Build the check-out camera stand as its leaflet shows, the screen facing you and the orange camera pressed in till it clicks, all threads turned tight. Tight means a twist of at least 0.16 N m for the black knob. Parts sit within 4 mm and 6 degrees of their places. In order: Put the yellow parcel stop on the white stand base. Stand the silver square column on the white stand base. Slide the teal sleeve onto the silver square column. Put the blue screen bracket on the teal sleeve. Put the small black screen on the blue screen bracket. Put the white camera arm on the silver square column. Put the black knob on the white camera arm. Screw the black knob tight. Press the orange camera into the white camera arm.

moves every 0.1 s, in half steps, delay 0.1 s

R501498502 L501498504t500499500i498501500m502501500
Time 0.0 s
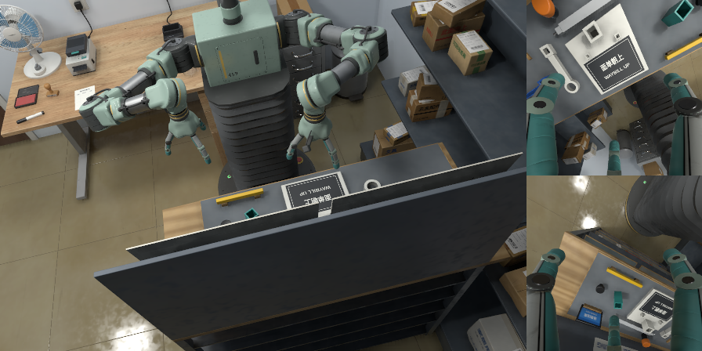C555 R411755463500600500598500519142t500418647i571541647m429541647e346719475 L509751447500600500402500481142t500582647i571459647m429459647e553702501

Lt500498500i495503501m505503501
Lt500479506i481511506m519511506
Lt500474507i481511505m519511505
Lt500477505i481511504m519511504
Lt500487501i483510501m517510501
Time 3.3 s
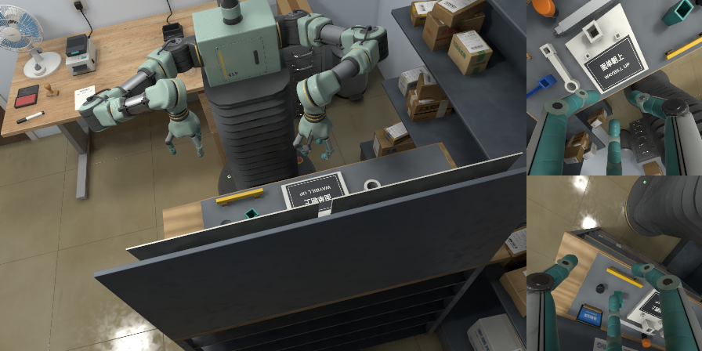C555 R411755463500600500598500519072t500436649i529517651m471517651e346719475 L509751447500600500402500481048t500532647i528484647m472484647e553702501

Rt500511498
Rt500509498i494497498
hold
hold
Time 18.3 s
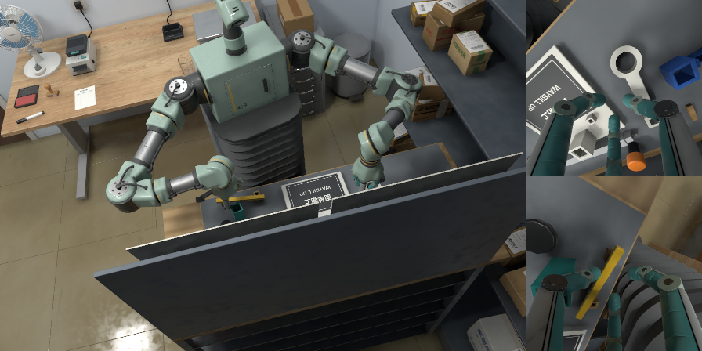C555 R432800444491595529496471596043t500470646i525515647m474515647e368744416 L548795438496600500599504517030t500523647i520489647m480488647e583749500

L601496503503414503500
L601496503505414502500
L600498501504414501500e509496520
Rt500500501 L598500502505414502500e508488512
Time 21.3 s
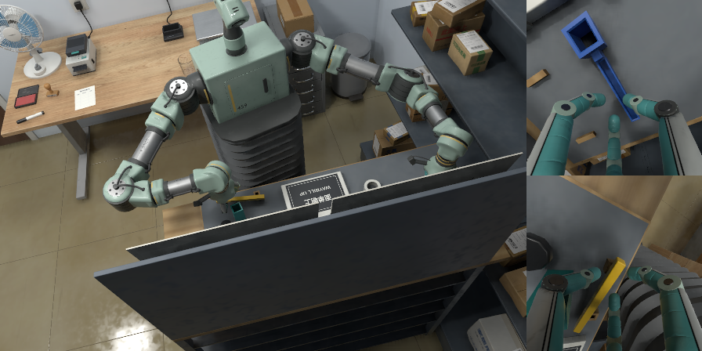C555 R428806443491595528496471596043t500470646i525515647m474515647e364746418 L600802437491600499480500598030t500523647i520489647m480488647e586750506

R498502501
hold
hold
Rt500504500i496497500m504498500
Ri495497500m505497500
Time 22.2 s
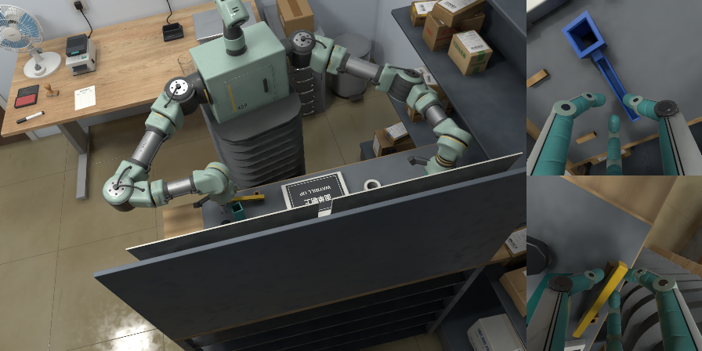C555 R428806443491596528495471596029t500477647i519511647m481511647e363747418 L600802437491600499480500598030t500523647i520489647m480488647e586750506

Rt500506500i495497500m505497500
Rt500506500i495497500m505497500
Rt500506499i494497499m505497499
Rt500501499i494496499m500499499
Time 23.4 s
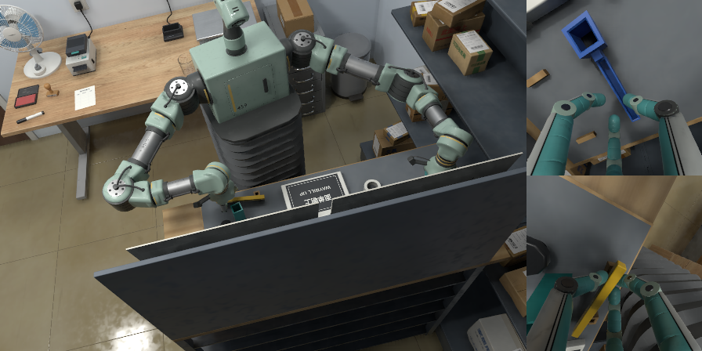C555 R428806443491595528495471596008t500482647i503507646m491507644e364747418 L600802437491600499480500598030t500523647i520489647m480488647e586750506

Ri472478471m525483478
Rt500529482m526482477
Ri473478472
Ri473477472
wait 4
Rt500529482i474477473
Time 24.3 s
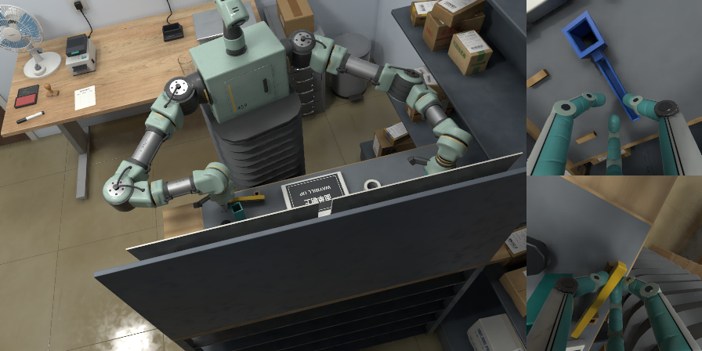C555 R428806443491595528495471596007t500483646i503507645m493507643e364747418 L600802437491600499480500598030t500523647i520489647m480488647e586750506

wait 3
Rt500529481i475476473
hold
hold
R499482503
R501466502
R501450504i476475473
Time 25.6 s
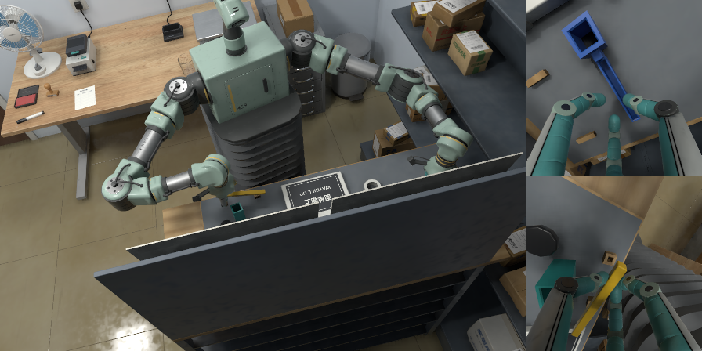C555 R432795444492596526494473596006t500483646i503506645m493507643e368742415 L600802437491600499480500598030t500523647i520489647m480488647e586750506

R629460487485492493500t499530481i476475474
R648478468483492493500
R656492454483492493500
R655500446483492493500
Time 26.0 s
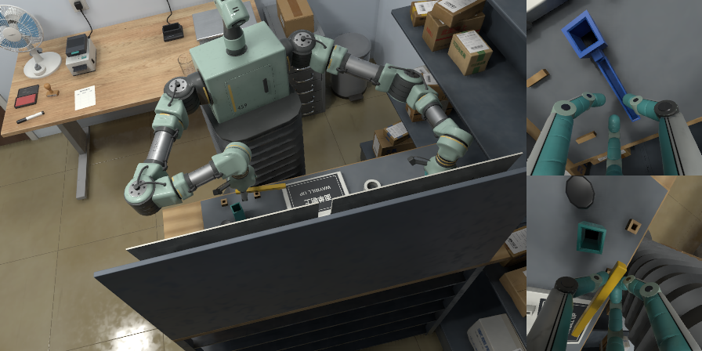C555 R451791441494598519490481598006t500483646i503506645m493507643e385739410 L601802437491600499480500598030t500523647i520489647m480488647e586750506

R654506442482490491500t499530481i477474474
R653510440482490491500
R650514439482490491500
R643516442482492491500
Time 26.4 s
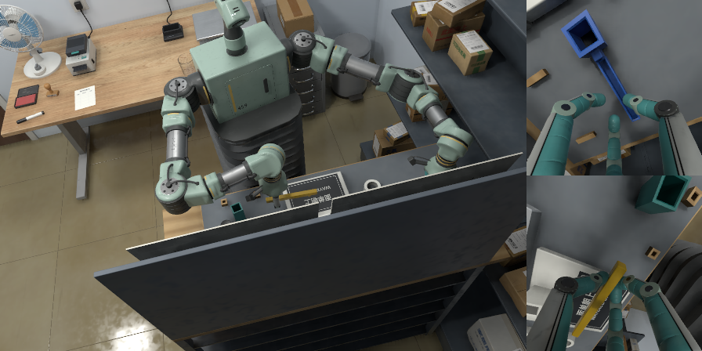C555 R477792431497599510484490598006t500483646i503506646m493507643e408736407 L601802437491600499480500598030t500523647i520489647m480488647e586750506

R625518446483492493500
R590526460487494494500t499530480i478474475
R555532475
R523528488
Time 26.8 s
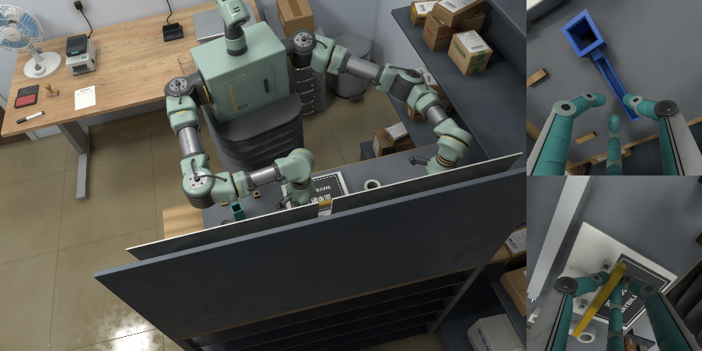C555 R497796423499600502480498598006t500483646i503506646m493507643e426735410 L601803437491600499480500598030t500523647i520489647m480488647e586750506

R507516495497500497500t500528482i470479469
hold
hold
hold
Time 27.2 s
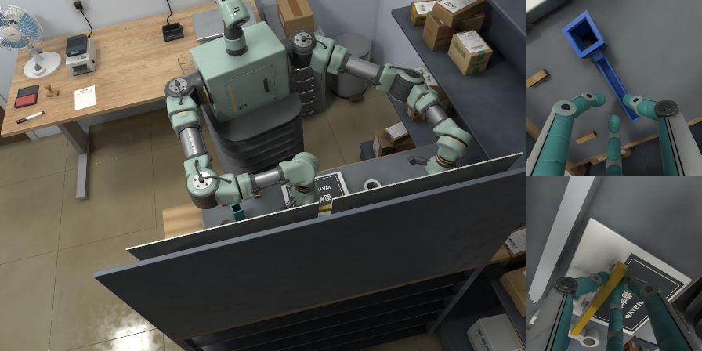C555 R499799422500600500480500598006t500483646i503507645m493507643e429737411 L600802437491600499480500598030t500523647i520489647m480488647e586750506

hold
R494502502499498498500
R492506503499498496500
R492510503500496494500
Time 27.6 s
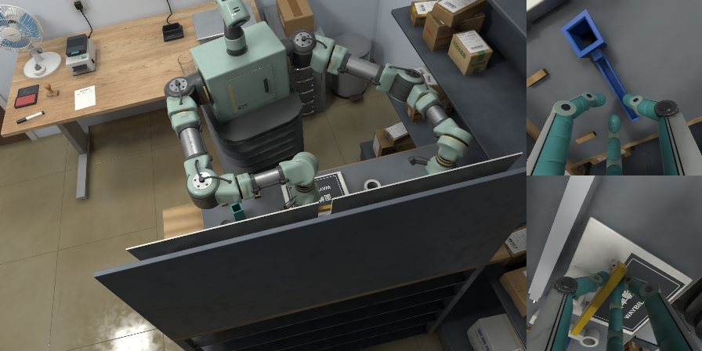C555 R499799422501600500479500598006t500483646i503507645m493507643e429737411 L601802437491600499480500598030t500523647i520489647m480488647e586750506

R493510505t500528483i472478470
R494510502
R496510501
R498512501
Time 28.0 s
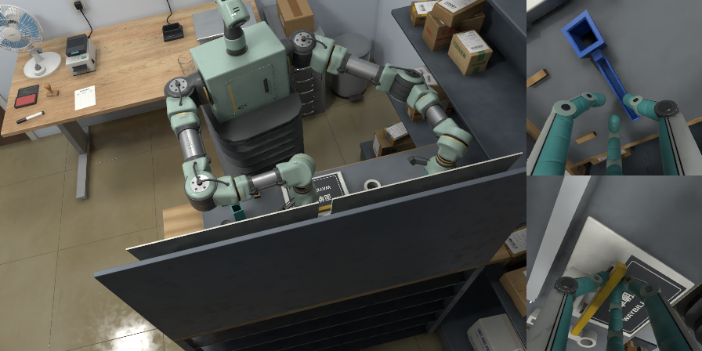C555 R498801422503600500478501598006t500483646i503507645m493507643e427740410 L601802437491600499480500598030t500523647i520489647m480488647e586750506

R498512501
R497512503
R496510501
R496510501
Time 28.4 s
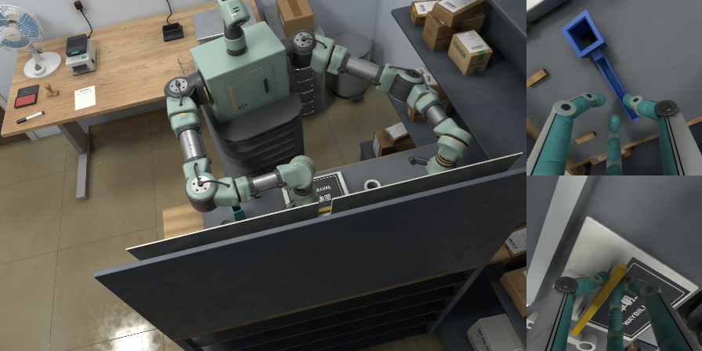C555 R498803422503600500478501598006t500483646i503507645m493507643e427741410 L601802437491600499480500598030t500523647i520489647m480488647e586750506

R496508501
hold
hold
R498498501
hold
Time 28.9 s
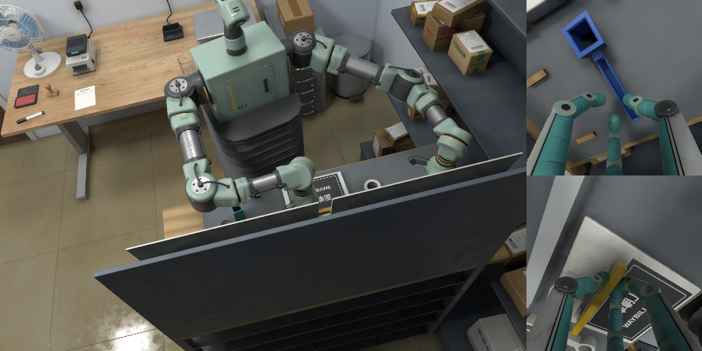C555 R498804422503600500478501598006t500483646i503507645m493507643e427742411 L601802437491600499480500598030t500523647i520489647m480488647e586750506

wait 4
Ri473478470m525482477
Ri474478470m524482477
Rt500527484i474479472m523483479
Rt500514493i488488489m511491491
R497500503t500499500i503500500m497500500
R497502503t500498500i505501500m495501500
Rt500498499i506501500m495501500
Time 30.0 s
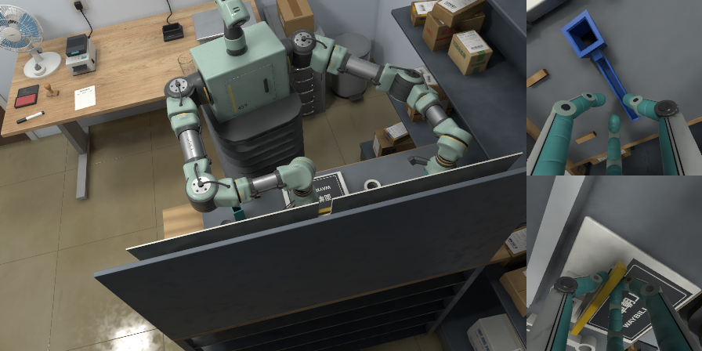C555 R498804422503600500478501598008t500482646i504507645m492507643e427742411 L601802437491600499480500598030t500523647i520489647m480488647e586750506

Rt500497500i506501501m495502501
Rt500492500i514506501m490505502
Rt500486501i522509501m486506503
Rt500491500i517507501
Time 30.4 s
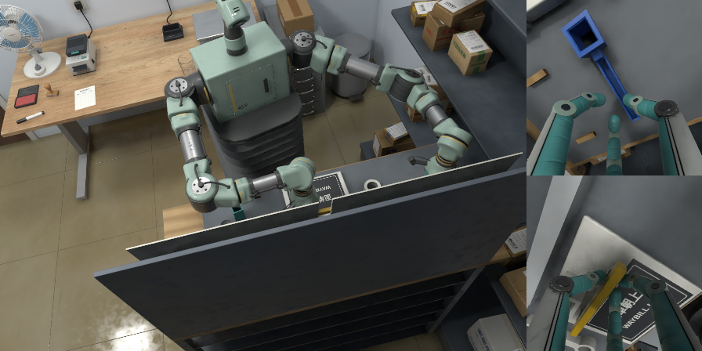C555 R498805422503600500478501598021t500477646i511509646m485510644e427742411 L601802437491600499480500598030t500523647i520489647m480488647e586750506

Rt500498500i509503500
R498496501i502500500m497502501
hold
hold
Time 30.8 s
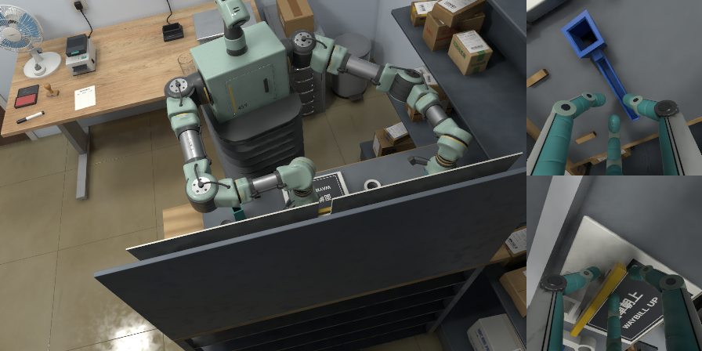C555 R498805422503600500478501598045t500470646i527515646m474515646e427742411 L601802437491600499480500598030t500523647i520489647m480488647e586750506

R498494501
R496492501i499500500
R496482501
R496472501
R499454496
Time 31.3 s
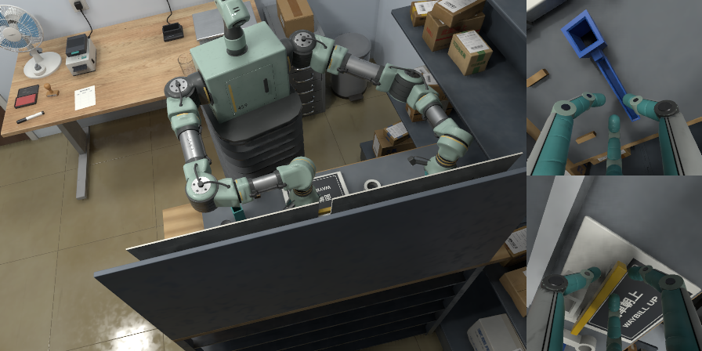C555 R498804422503600500478501598044t500470646i526515646m474515646e427742411 L601802437491600499480500598030t500523647i520489647m480488647e586750506

R502436489502500499500
R512432473503502501500
R523438456507504502500
R536456441508506504500
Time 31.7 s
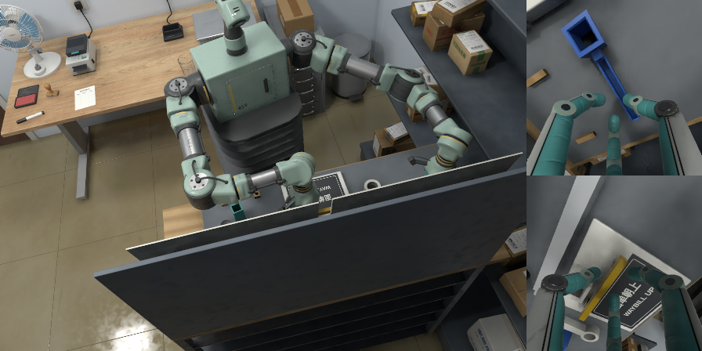C555 R499796421503600501478500598044t500470646i526515646m474515646e427736410 L601802437491600499480500598030t500523647i520489647m480488647e586750506

R544470432510506505500
R550486430510506505500
R552498431510508505500
R550516438510508503500
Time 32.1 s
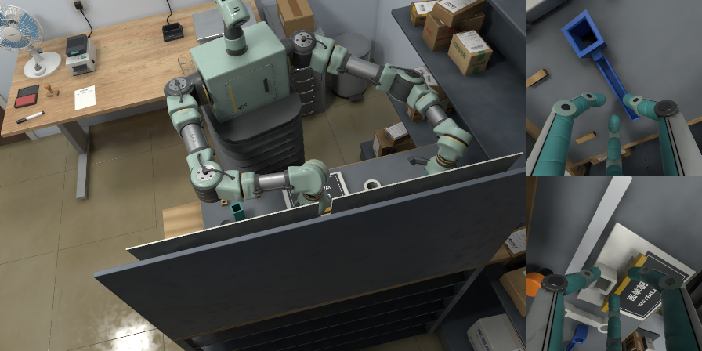C555 R506790410500600506481494598044t500470646i526515646m474515646e435731412 L601802437491600499480500598030t500523647i520489647m480488647e586750506

R547532447507508502500
R536542464507504502500
R522544478
R509534490500502500500
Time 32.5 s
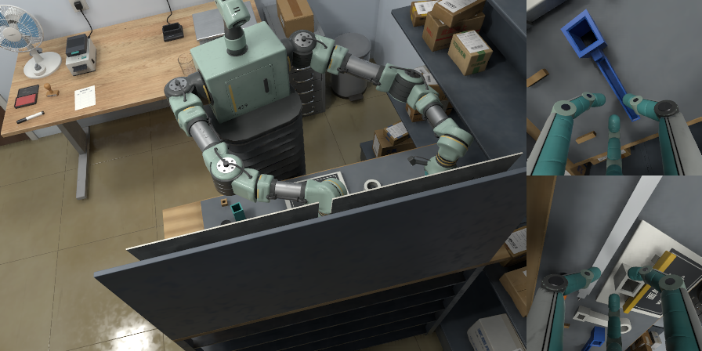C555 R515795401498599512486488598044t500470646i526515646m474515646e450734419 L601802437491600499480500598030t500523647i520489647m480488647e586750506

hold
R496506501
hold
hold
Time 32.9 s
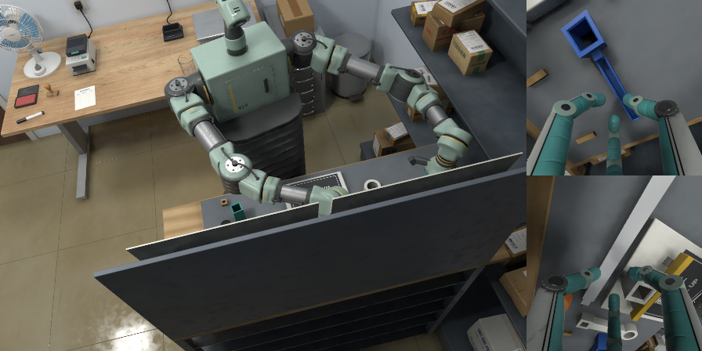C555 R516799400499599512486488598044t500470646i526515646m474515646e451735420 L601802437491600499480500598030t500523647i520489647m480488647e586750506

R497498503
Rt500485500i491495501m509495500
Rt500480500
Rt500483500i491494500m510495500
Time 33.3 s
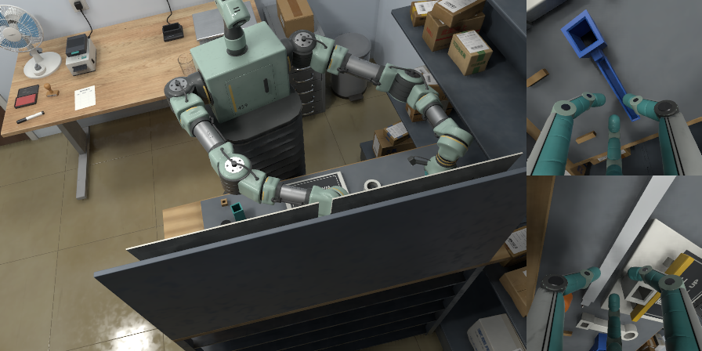C555 R516799400499599512486488598044t500462647i523513647m477513647e451735420 L601802437491600499480500598030t500523647i520489647m480488647e586750506

Ri494496499m506497500
hold
hold
hold
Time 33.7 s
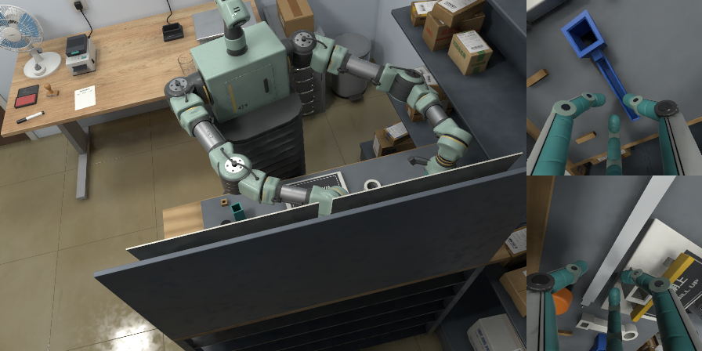C555 R516799400499599512486488598040t500450647i515508646m485509647e451735420 L601802437491600499480500598030t500523647i520489647m480488647e586750506

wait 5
R495496504
R493496505
hold
hold
hold
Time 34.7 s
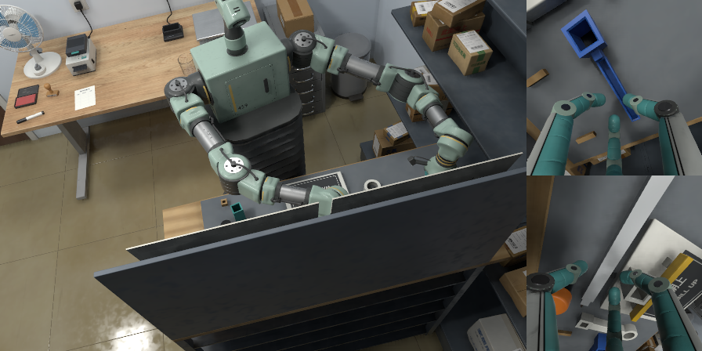C555 R515799400499599512486488598040t500450647i515508646m485509647e450735420 L601802437491600499480500598030t500523647i520489647m480488647e586750506

R496512506
R496526508
R495540510
R496544508502500499500
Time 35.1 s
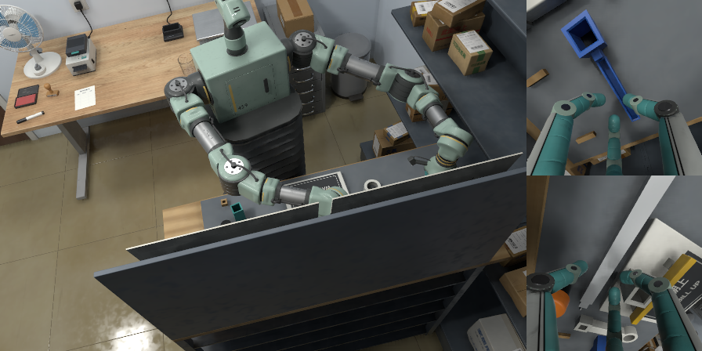C555 R515803401499599512486488598040t500450647i515508646m485509647e450738420 L601802437491600499480500598030t500523647i520489647m480488647e586750506

R496542506
R495536504
R495522504
hold
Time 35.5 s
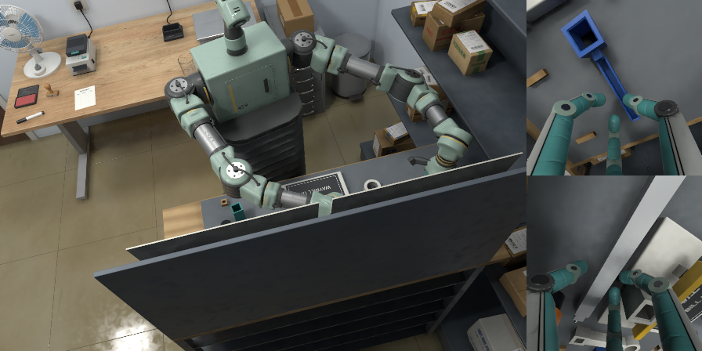C555 R515809401499599513486487598040t500450647i515508646m485509647e450741420 L601802437491600499480500598030t500523647i520489647m480488647e586750506

R497502503
hold
R496498501
hold
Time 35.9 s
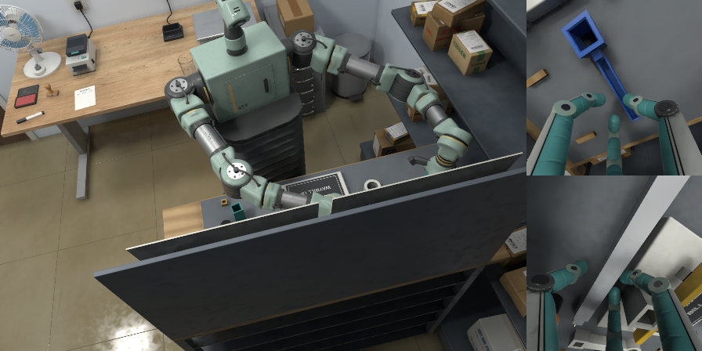C555 R515810401499599513486487598040t500450647i515508646m485509647e450742420 L601802437491600499480500598030t500523647i520489647m480488647e586750506

Rt500505500i496498500m504497500
hold
Rt500505500i496498500m505497500
Rt500505500i496498500m505497500
Rt500505500i496498500m505497500
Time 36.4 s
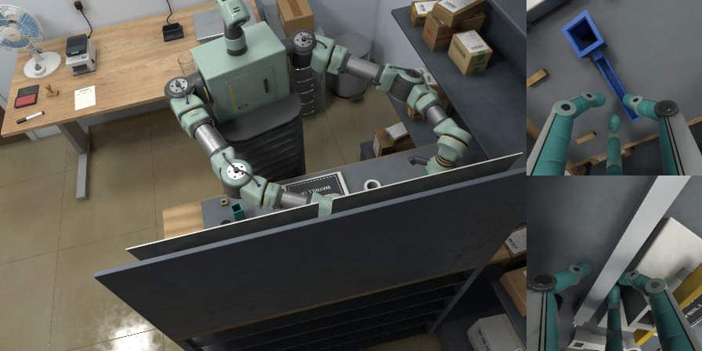C555 R515810401499599513486487598031t500455647i511506646m489506647e450742420 L601802437491600499480500598030t500523647i520489647m480488647e586750506

Rt500505500i496498500m505497499
Rt500505500i496497500m505497499
Rt500505500i496497500
Rt500505500i496497500
